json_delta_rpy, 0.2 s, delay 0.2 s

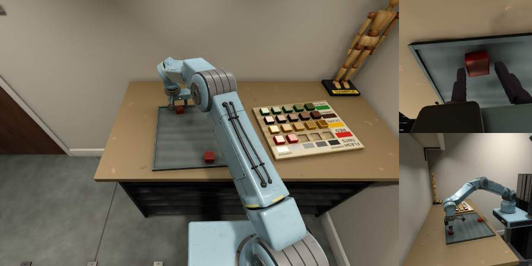R 678 284 43, 1 0 -100, 18 -98 0, 46. Base. Camera 16 183 662, 63 -1 -78, -2 -100 0

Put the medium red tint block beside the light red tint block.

{"arm": {"position": {"x": 0.0, "y": 0.2, "z": -1.3}}}
